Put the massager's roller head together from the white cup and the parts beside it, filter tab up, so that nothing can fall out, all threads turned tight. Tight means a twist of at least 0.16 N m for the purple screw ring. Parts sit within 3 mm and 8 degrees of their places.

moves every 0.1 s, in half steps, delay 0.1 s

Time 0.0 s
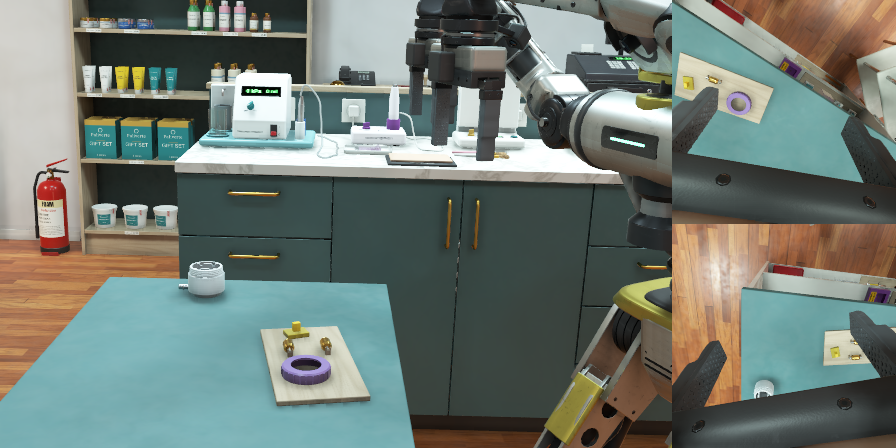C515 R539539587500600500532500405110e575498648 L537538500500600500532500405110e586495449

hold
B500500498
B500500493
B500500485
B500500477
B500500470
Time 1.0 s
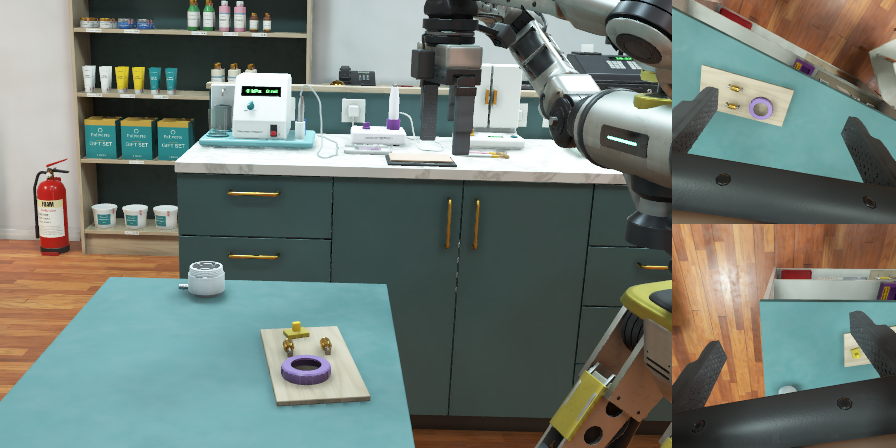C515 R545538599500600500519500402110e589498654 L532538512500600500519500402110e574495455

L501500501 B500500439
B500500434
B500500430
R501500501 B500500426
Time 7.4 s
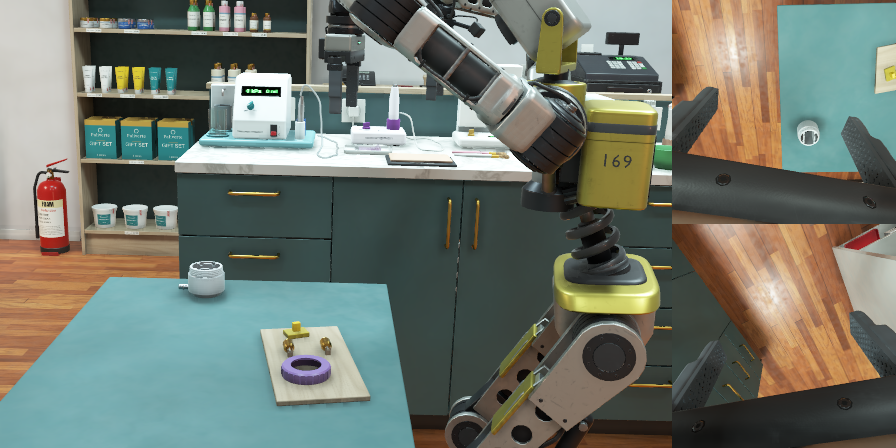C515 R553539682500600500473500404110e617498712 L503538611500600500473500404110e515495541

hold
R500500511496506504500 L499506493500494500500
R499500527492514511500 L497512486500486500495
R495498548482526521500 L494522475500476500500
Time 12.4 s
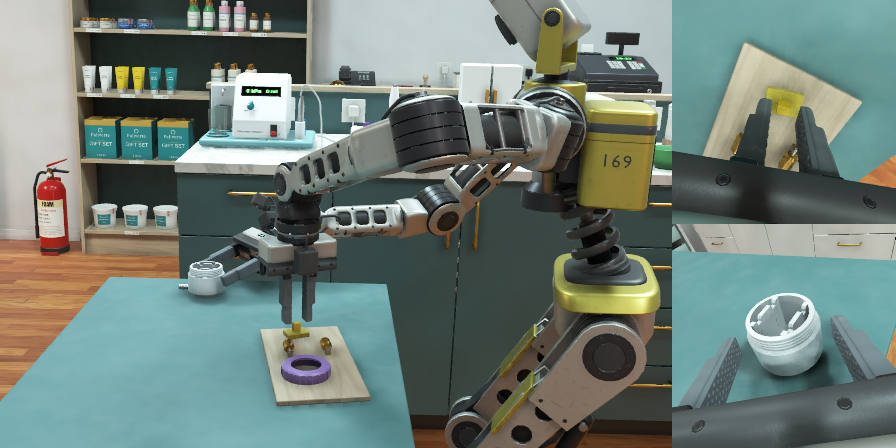C515 R444613596422531446443500582080e555593653 L485613543500600500592500538023e525531489

R490510493 L501510499
R497504497
L499500501
R500500500500502500460 L500500500500500500477
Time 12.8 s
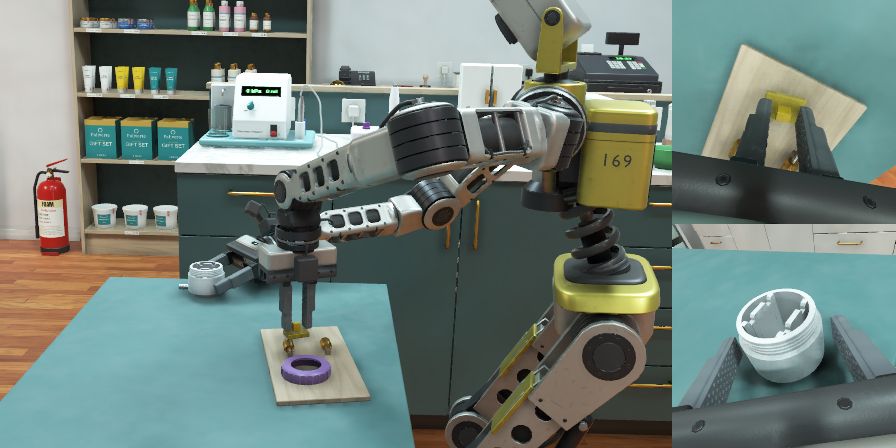C515 R442616595422531446443500582080e551590651 L485615543500600499592500538023e524533489

R499498499500502500460 L500500500
R500500500500500500460
R500500500500500500490
R500498500500500500490
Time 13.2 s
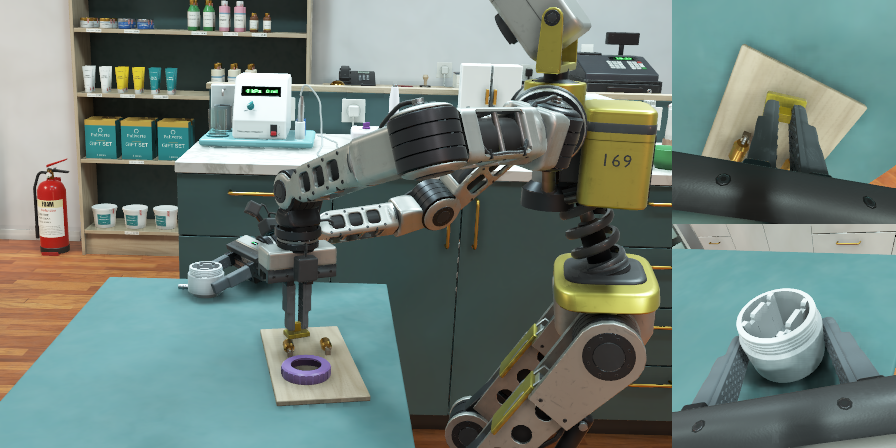C515 R442616595421531446444500583064e551590650 L485615543500600499592500538011e524533489

R500500500500500500490
hold
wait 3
L500486500
L499468501
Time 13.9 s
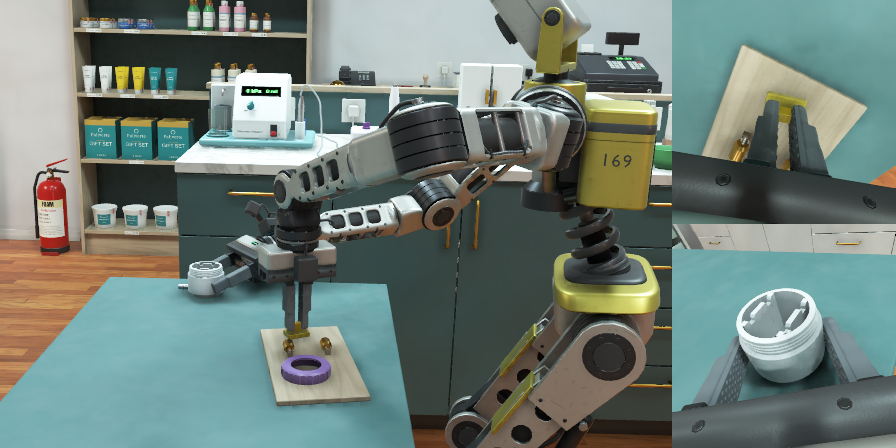C515 R442616595421531446444500583064e551590650 L485615543500600499592500538011e525533489

L493446507
L489434514500496500500
L483444523500470497500
L476466530499442496500
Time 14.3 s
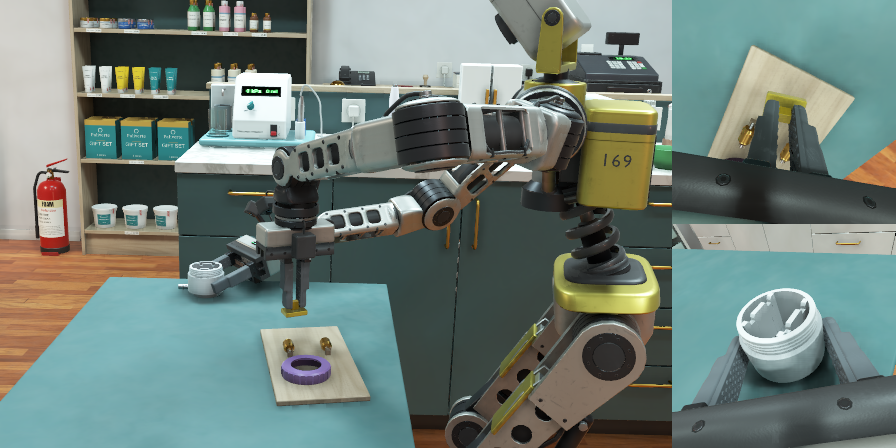C515 R442616595421531446444500583064e551590650 L483605545500600500592501539011e525531489

L469484537499428496500e462480544
L465492544497426497500
L461492548497426497500
L461494548499424496500
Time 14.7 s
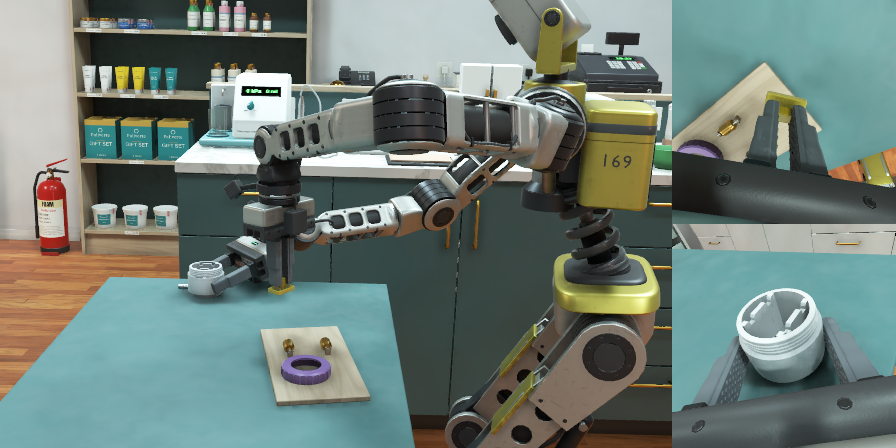C515 R442616595421531446444500583064e551590650 L476600554503600499557499582011e516526500

L461494548499424496500
L461494548499424496500
L459494550499424496500
L461494551499426496500e475496557
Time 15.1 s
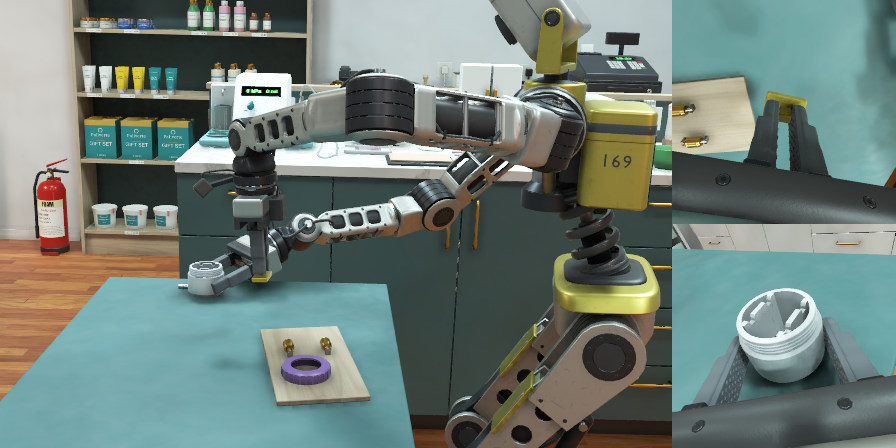C515 R442616595421531446444500583064e551590650 L469599563507600500511499599011e510526509

L461496551500426497500e478496557
L459496550503424497500e482498552
L459494550504424499500
L458494551504424499500
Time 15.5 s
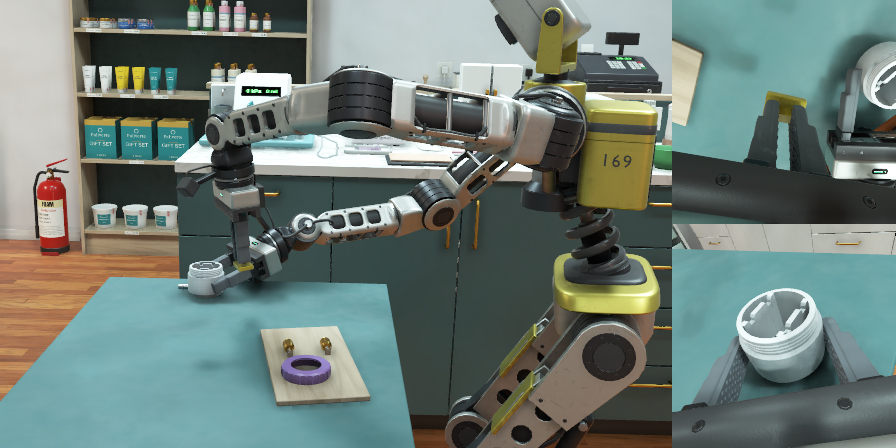C515 R442616595421531446444500583064e551590650 L459597575509599506449499586011e504526525

L459494553506426497500
L459494550506426497500
L458494548504424499500
L458496548503426497500
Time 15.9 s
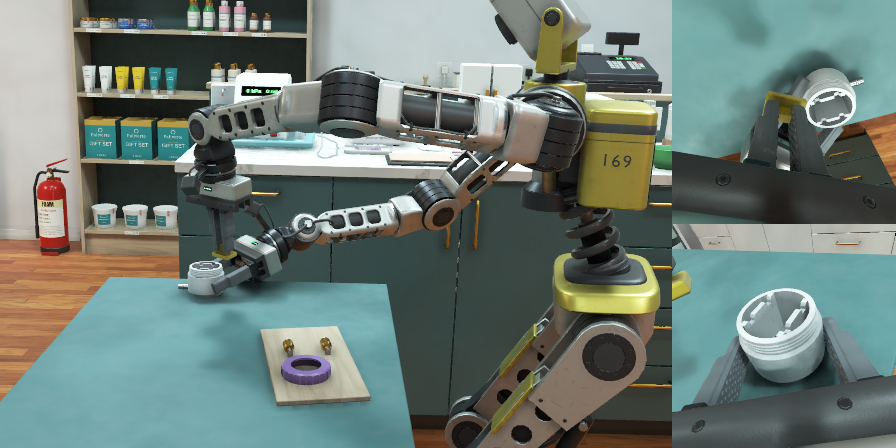C515 R442616595421531446444500583064e551590650 L451596585506599513414498552011e502527533

L465504541503436497500
L475514531504448499500
L483524517503470500500
L492528509
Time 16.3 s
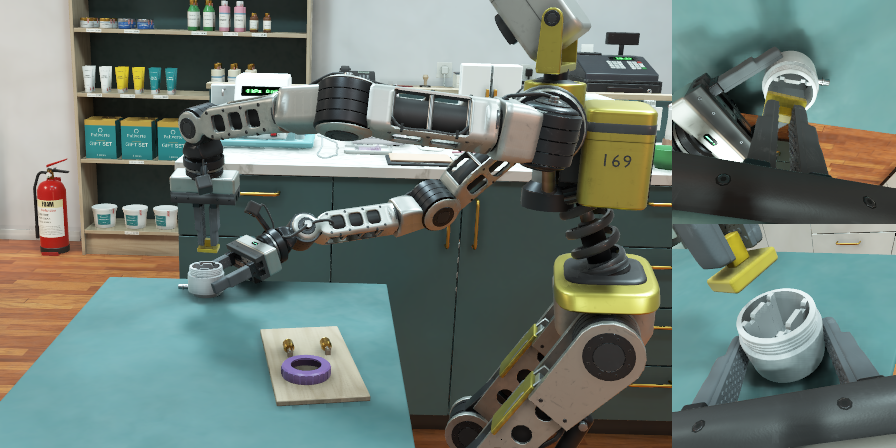C515 R442616595421531446444500583064e551590650 L443598595500598517400500503011e501531545

L497520503
L499506501
L500500500500500500500
hold
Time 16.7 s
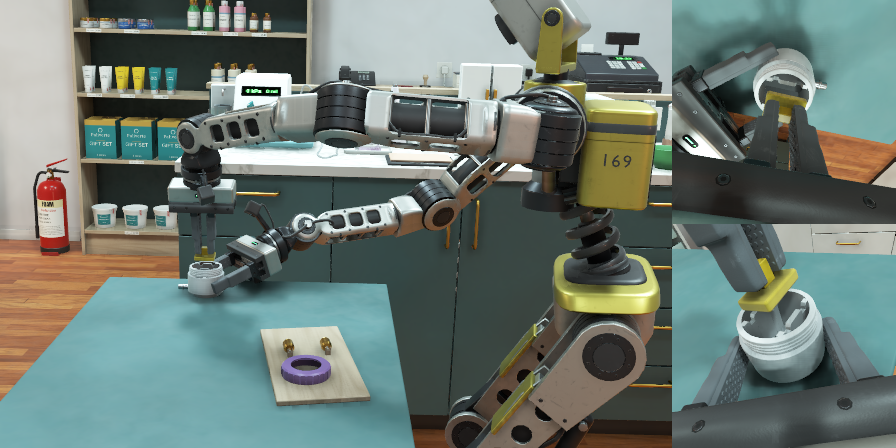C515 R442616595421531446444500583064e551590650 L442601595500598517400500501011e501533546

L500502500
L500510500
L503518500499498499500
L503516500
L500510500
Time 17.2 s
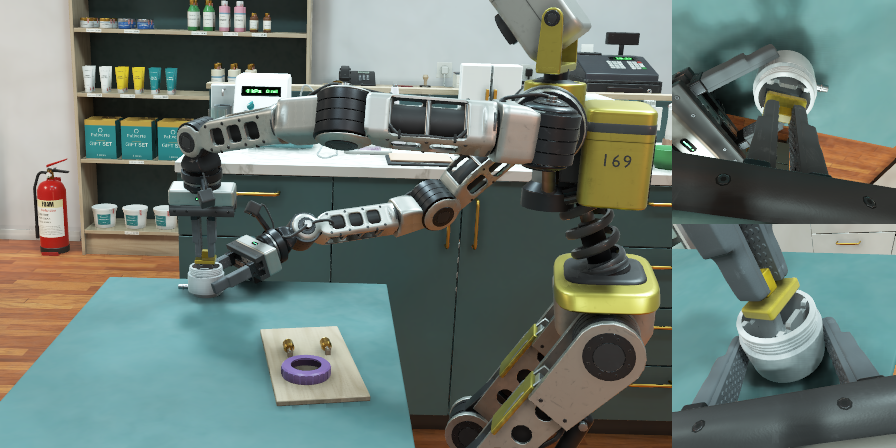C515 R442616595421531446444500583064e551590650 L443603595501599517400500501011e501534546

L499506496
L500506494
L500506497499500501500
L499508499494500500500
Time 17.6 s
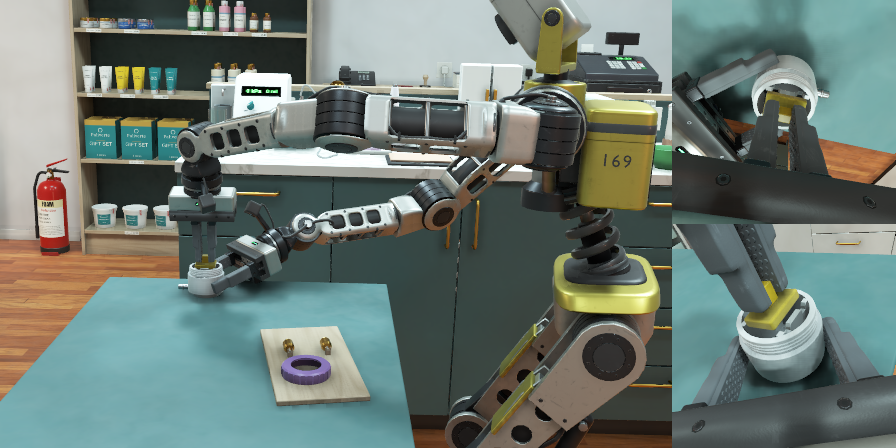C515 R442616595421531446444500583064e551590650 L443605595500599517400500501011e501535546

L500508500486500500500
L501508501482500499500
L500506503486500500500
hold
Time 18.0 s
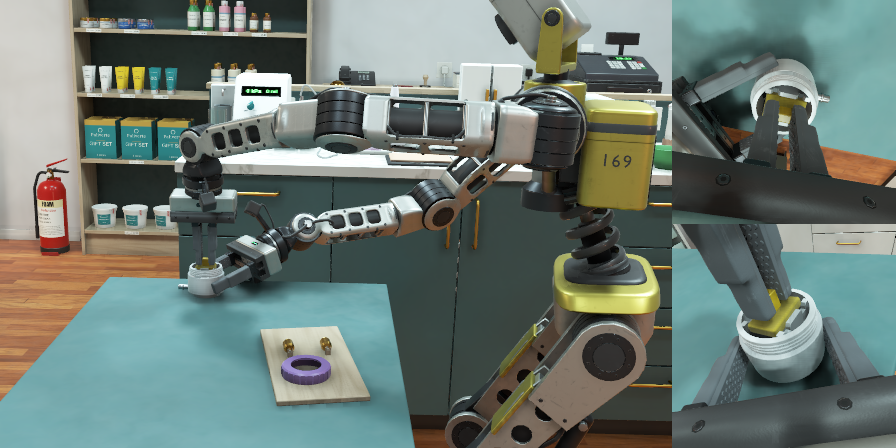C515 R442616595421531446444500583064e551590650 L443606595501600507400500501011e501536553

hold
hold
L500510500494500500500
L499522501486500500500
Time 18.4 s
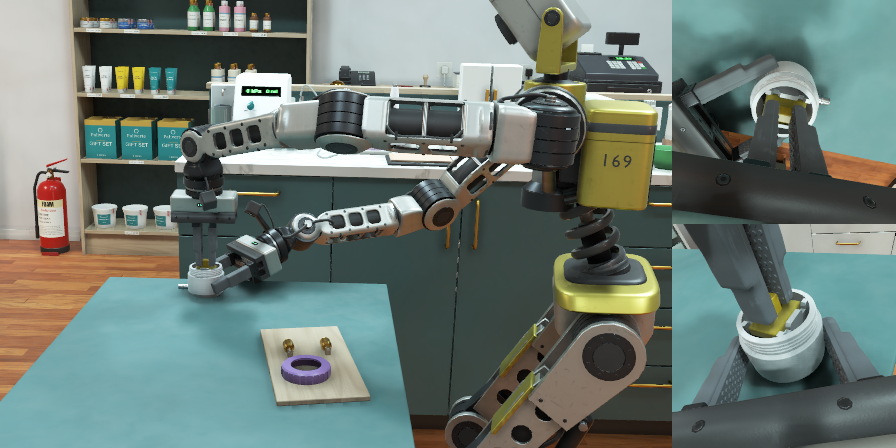C515 R441616595421531446444500583064e551590650 L443607595500600506400500501011e501536553

L501528501
L501526501
L499520499
L500514500500500500510
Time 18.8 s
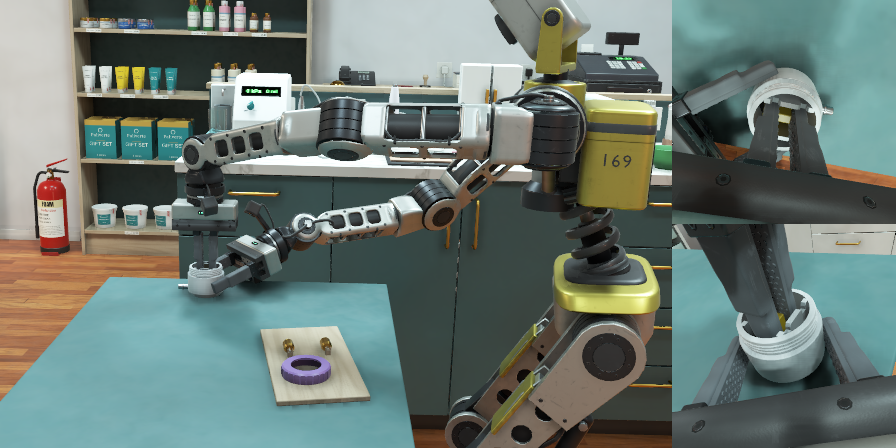C515 R442616595421531446444500583064e551590650 L443612595500600500400500501011e502541558

L501506501500500500508
L500502500
hold
hold
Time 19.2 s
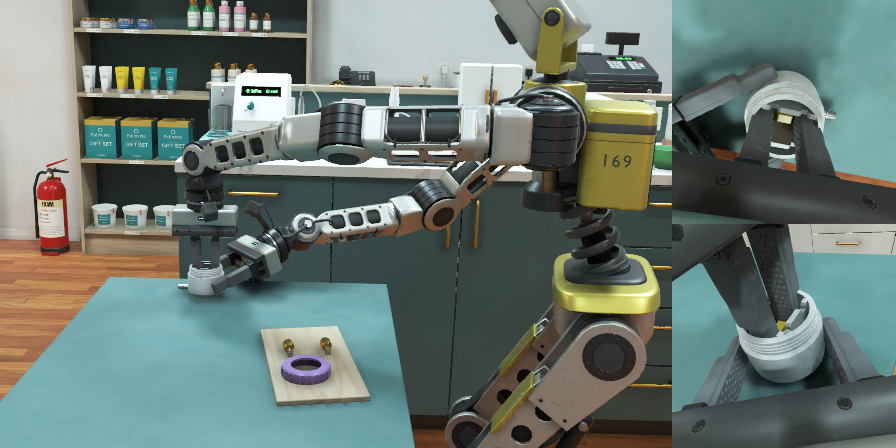C515 R442616595421531446444500583064e551590650 L443614595500600500400500501019e502541558

hold
L499482501
L499462501
L500440500
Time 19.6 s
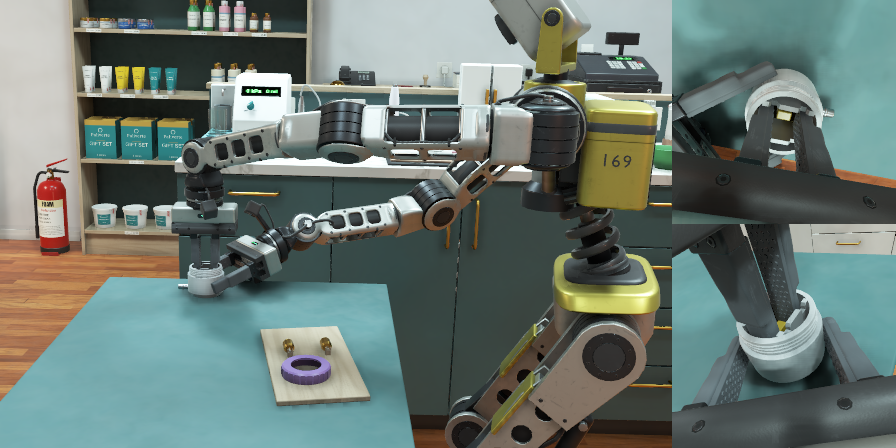C515 R442616595421531446444500583064e551590650 L442610595500600500400500501019e502539558

L506430494500502500503
L520442474500514500500
L538464456499528499500
L553484435499540499504
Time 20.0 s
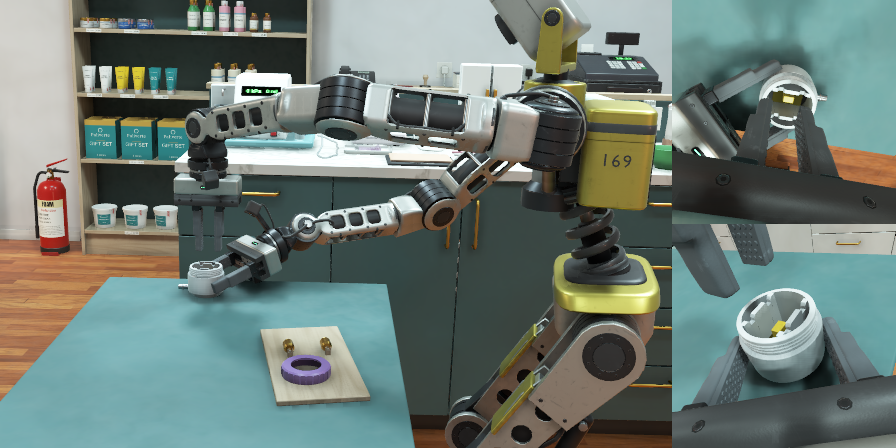C515 R442616595421531446444500583064e551590650 L447598590500600499401500511022e501528546

L567498420500550500500e516454381
L576506409501556499504
L579508406500558497500
L579510406500558497503
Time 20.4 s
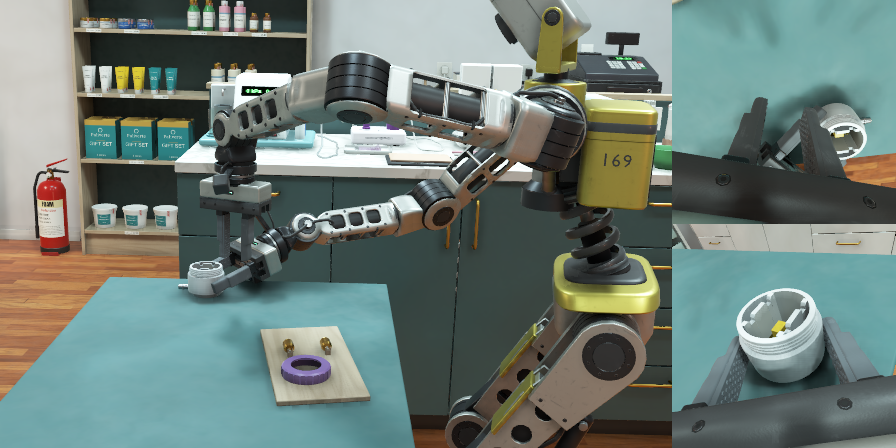C515 R442616595421531446444500583064e551590650 L462598572500600500413500549030e507520520

L579510406499556499500e551516385
L579510406499556499504
L579510406499558499500
L579508406499558499504e581540398
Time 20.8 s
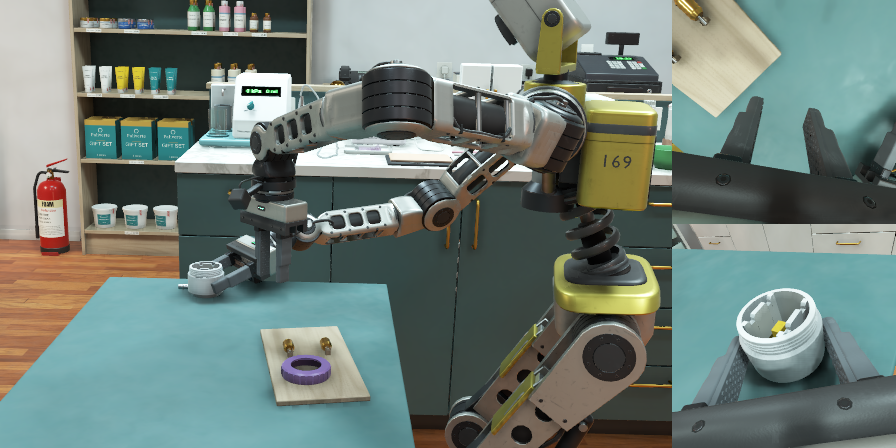C515 R442616595421531446444500583064e551590650 L479600552499600500441500580037e520524496

L577508405499558499500e593548403
L571514410499554499503
L563522425500548497500
L546530445500534497500
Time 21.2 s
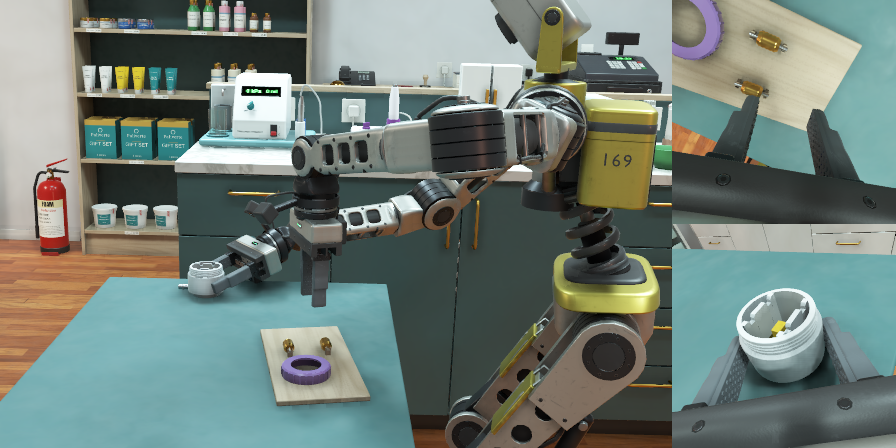C515 R442616595421531446444500583064e551590650 L493602535499600500473500596044e535532481

L524536470499516499500
L507530490
L500514497
hold
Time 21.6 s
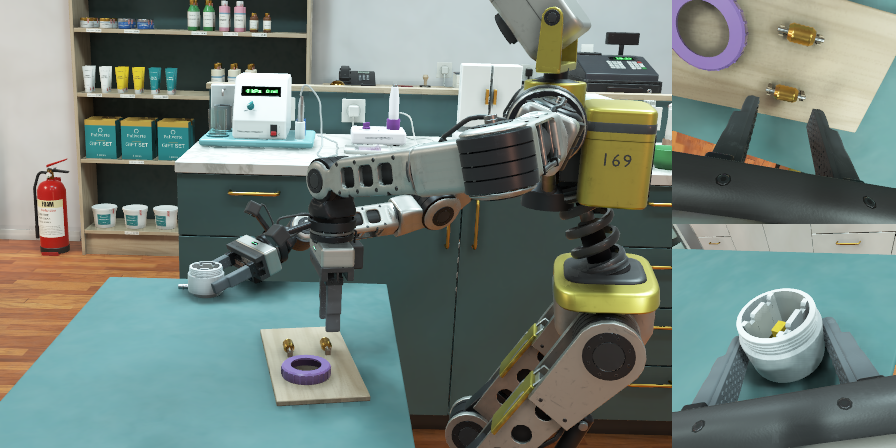C515 R441616595421531446444500583064e551590650 L497609529500600500484500599044e543536476

L500500500500500500500
hold
L499504501500500500496
L496512501
L494520500500502500494
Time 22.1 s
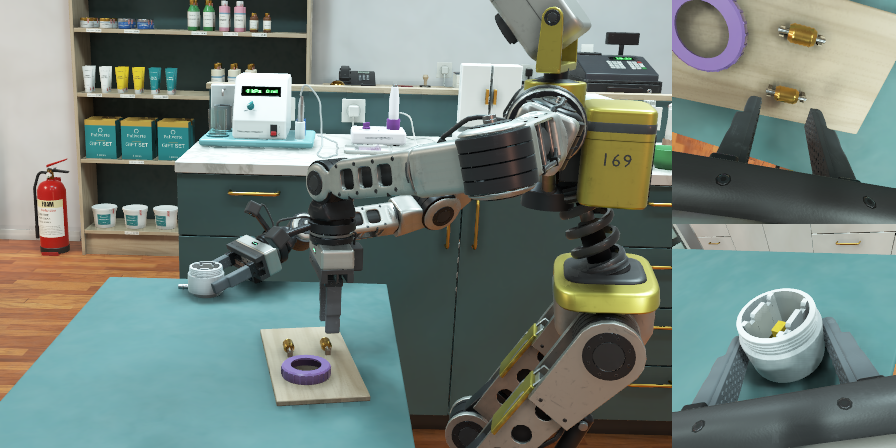C515 R442616595421531446444500583064e551590650 L497609529500600500484500599040e543536476

L494524500
L494524500
L497518500
L500512500
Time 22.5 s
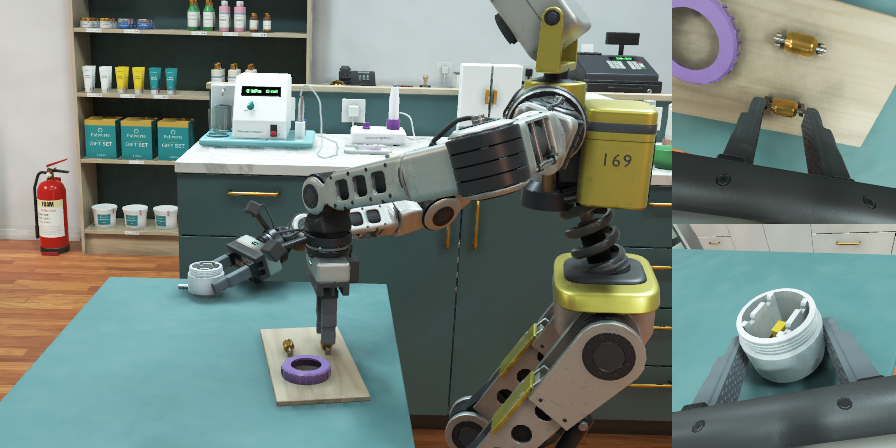C515 R442616595421531446444500583064e551590650 L496615529500600500485500599034e540536478

hold
L500500500501500501497
L500500500501500501466
hold
